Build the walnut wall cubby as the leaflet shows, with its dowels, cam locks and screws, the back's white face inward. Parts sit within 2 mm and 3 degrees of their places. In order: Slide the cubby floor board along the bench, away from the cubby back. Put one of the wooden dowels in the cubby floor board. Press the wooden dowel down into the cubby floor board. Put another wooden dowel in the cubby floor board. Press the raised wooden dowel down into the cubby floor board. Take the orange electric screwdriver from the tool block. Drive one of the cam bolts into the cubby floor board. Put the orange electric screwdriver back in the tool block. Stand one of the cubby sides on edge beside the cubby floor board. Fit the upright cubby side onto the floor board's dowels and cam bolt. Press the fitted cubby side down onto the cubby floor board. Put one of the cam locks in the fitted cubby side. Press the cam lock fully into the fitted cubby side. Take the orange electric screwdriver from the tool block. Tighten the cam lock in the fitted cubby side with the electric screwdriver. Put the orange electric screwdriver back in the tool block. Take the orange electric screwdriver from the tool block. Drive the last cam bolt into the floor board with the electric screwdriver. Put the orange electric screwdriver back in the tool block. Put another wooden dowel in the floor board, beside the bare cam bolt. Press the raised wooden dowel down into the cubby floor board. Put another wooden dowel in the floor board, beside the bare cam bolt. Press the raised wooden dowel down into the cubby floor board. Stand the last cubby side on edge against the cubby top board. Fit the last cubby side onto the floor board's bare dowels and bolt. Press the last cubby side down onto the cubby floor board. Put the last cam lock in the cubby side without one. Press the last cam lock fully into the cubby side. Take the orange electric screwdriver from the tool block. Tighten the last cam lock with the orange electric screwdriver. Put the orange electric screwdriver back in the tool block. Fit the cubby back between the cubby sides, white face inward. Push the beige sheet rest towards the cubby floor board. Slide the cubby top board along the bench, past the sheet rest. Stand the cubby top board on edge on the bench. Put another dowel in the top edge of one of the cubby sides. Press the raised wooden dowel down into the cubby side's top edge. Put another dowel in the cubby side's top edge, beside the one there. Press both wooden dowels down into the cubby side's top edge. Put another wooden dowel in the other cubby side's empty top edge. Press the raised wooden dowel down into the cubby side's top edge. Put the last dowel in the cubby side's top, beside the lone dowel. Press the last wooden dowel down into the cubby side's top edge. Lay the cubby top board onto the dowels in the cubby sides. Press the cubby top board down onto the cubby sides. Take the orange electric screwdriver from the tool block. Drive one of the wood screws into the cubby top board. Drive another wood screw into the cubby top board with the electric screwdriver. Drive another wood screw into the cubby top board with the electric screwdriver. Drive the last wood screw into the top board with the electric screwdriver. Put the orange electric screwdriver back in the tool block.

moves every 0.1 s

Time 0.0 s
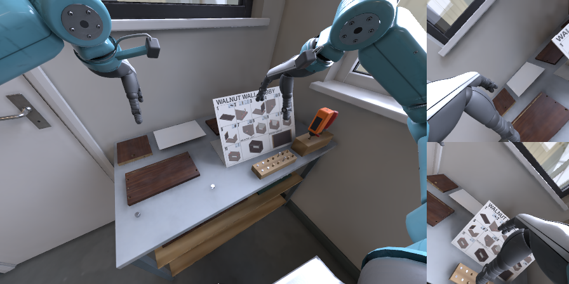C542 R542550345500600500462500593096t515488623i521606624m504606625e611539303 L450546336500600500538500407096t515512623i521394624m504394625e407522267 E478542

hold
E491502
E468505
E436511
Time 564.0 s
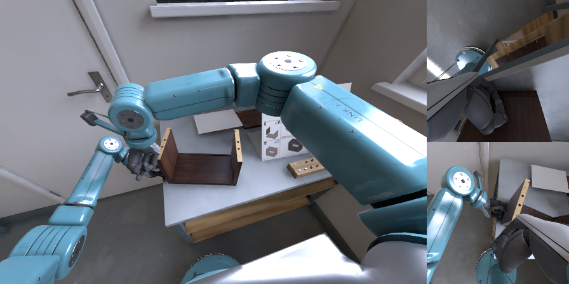C548 R448591299466575444518564575000t521544580i517548625m506543574e532533317 L453628334591521535501414550003t517467606i518442608m507455562e416594258 E484548

L503501500
L503501500
L503500500
L503500499t500495498i502508495
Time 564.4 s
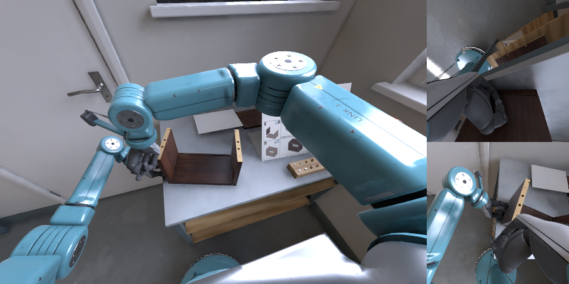C548 R448591299466575444518564575000t521544580i517548625m506543574e532533317 L454628334591522535501414551003t517467606i518442608m507455562e416594258 E484548

L503500500
L503500500
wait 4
L501501500t500498499i501504498
Lt499500500i500501500
Lt500501500i500499500
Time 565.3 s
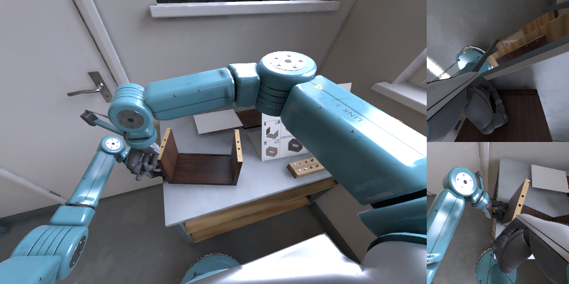C548 R448591299466575444518564575000t521544580i517548625m506543574e532533317 L455628334591522534502414551004t518467607i519442608m507455562e416594257 E484548

L501501501t500502500i500498500
Lt500503500i500497500
Lt500503500i500496500
Lt500504501i500495500
Lt500504500i500495500
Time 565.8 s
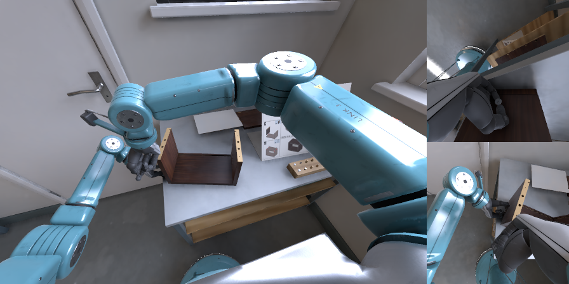C548 R448591299466575444518564575000t521544580i517548625m506543574e532533317 L455628334591522535501414551007t518470606i519440608m507455562e416594258 E484548

Li500495500
Li499495500
Lt499502501i499495501
Li499495501
Li500495501
Li500494501
L500503498
L500503498499500499500
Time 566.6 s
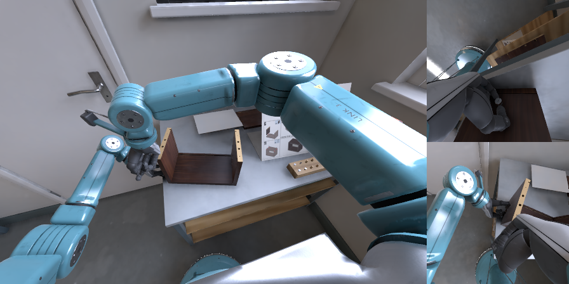C548 R448591299466575444518564575000t521544580i517548625m506543574e532533317 L455628334591521535501414550011t518472606i518438607m507455562e416594258 E484548

Lt500499501i500498501m500502512
L500504498499500500500t500498500i500501500m500502511
L500504498499500500500t500496499i500503498m500500506
L500503499t500494498i500506498m500500497
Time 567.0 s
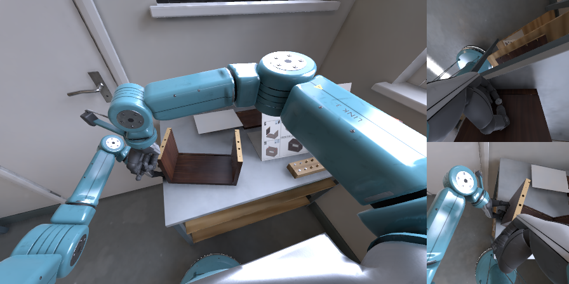C548 R448591299466575444518564575000t521544580i517548625m506543574e532533317 L455628334591522534501414551008t518471606i518439607m507457572e417593258 E484548

L500502499499500499500t500499501i499495501m500500502
L500501500499500499500t500501501i499493502m500500502
L500501500499500500500t500502501i499492501e496497501
L499502499499500500500i499494501m499499502e493497500
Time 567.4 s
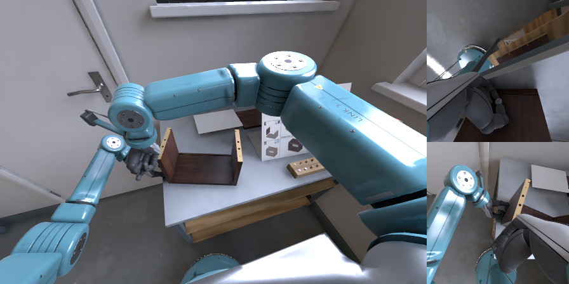C548 R448591299466575444518564575000t521544580i517548625m506543574e532533317 L455628334592522533501415553006t518469606i518438607m507457573e416593259 E484548

L499502499499500500500t500502501i499494501e494498500
Lm500500501e497499500
L500503499499499500500t499502501i499495501
hold
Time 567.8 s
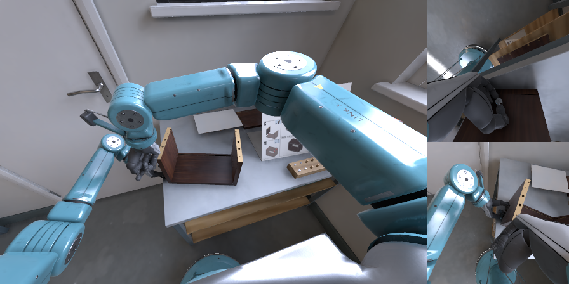C548 R448591299466575444518564575000t521544580i517548625m506543574e532533317 L455628334592523533502416554008t518469606i518436607m506456574e415592259 E484548

L500503499498500500500
Lt500502501
L500502499499500499500
hold
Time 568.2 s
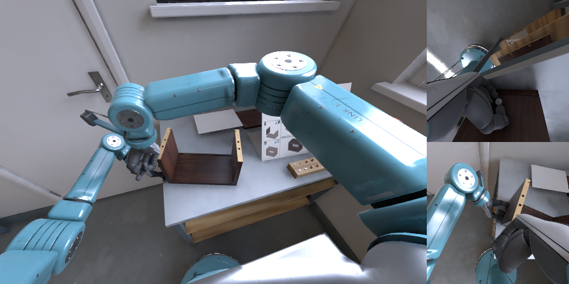C548 R448591299466575444518564575000t521544580i517548625m506543574e532533317 L455628334591524533501417556009t517470606i517435608m506456574e415591260 E484548

L500502499499500500500
hold
L500502499499500500500i500498501
L500502499499500499500
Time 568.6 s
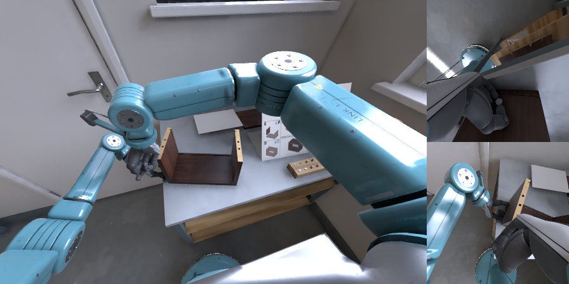C548 R448591299466575444518564575000t521544580i517548625m506543574e532533317 L455628334591524533502417556010t517470607i517434608m506456574e415591260 E484548

L500502500499500499500i500499501
L500502500499500500500i500499500
L500502500499500500500t501499500
Li499500500
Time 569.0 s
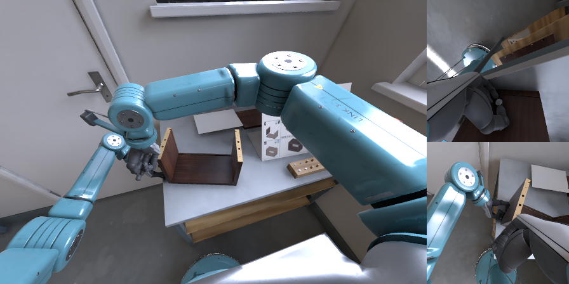C548 R448591299466575444518564575000t521544580i517548625m506543574e532533317 L455628334591525532502418558010t517471607i517435608m506456574e415590261 E484548

L500502499499500500500i499500500
Li500501500
L501501500499499500500
Lt499500500
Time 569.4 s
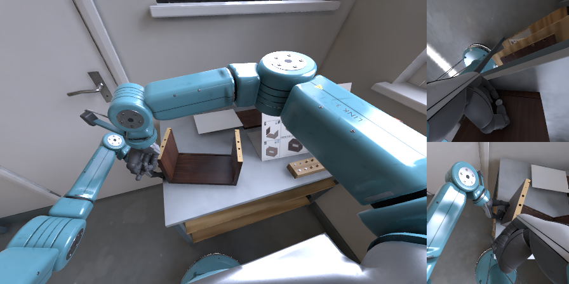C548 R448591299466575444518564575000t521544580i517548625m506543574e532533317 L455628334591525532502419559009t518470607i518436608m506457574e415590261 E484548

L500501500499500499500
hold
L500500500499500500500
L500500500499500500500i500499499
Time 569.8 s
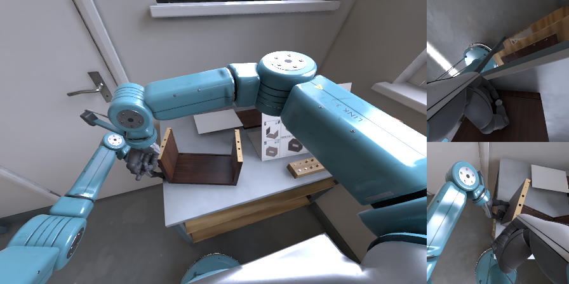C548 R448591299466575444518564575000t521544580i517548625m506543574e532533317 L455628334591525532501420560009t517470607i518436608m506457574e415590261 E484548

L500500500499500500500
Li500500499
L500500500499500500500t500500499
Li500500501
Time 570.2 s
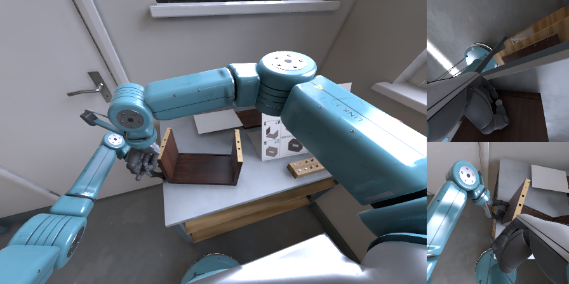C548 R448591299466575444518564575000t521544580i517548625m506543574e532533317 L455628334591526531501421561009t517470607i518436607m506457574e416590262 E484548

L500500500499500500500
L500500500499500500500
L500500500499500500500i500501500
Le496496501
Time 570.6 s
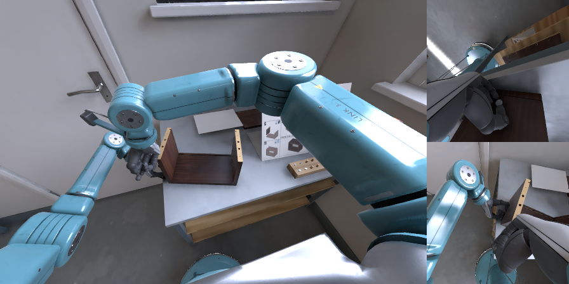C548 R448591299466575444518564575000t521544580i517548625m506543574e532533317 L455628334591526531501422562009t517470606i518436608m506457574e416589262 E484548

L500500500499500500500
hold
L500500500499500500500
L500500500499500500500
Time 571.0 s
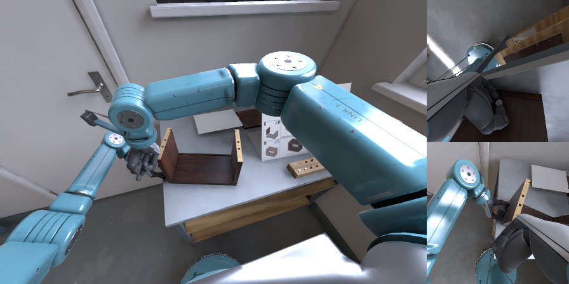C548 R448591299466575444518564575000t521544580i517548625m506543574e532533317 L455629334591527531501423563009t517470606i518436608m506457574e415588263 E484548

L500500500499500500500
L500500500499500500500
L500500500499500500500
L500500500499500500500
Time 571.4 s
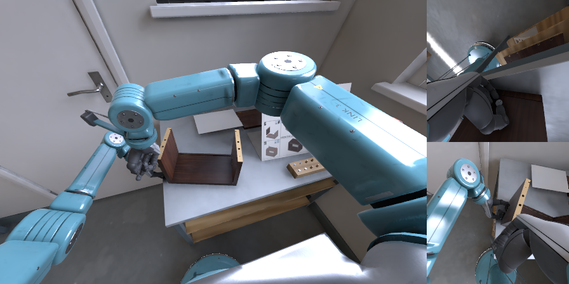C548 R448591299466575444518564575000t521544580i517548625m506543574e532533317 L455629334591527530501424565009t517470606i518436608m506457574e415588263 E484548

L500500500499500500500
L500500500499500500500
hold
hold
hold
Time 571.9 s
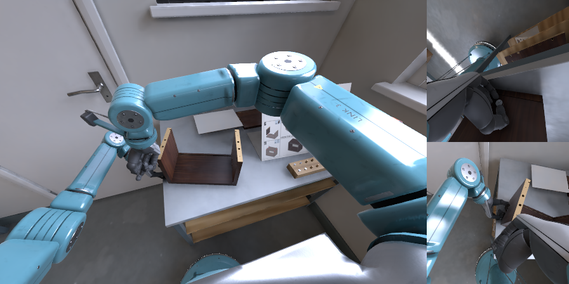C548 R448591299466575444518564575000t521544580i517548625m506543574e532533317 L455629334591527530501424566009t517470606i518436608m506457574e415587264 E484548

hold
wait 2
R509505501503500501500 L496500500
R520510502506500502500 L491500501
R531517507510501505500 L490499502499499499500
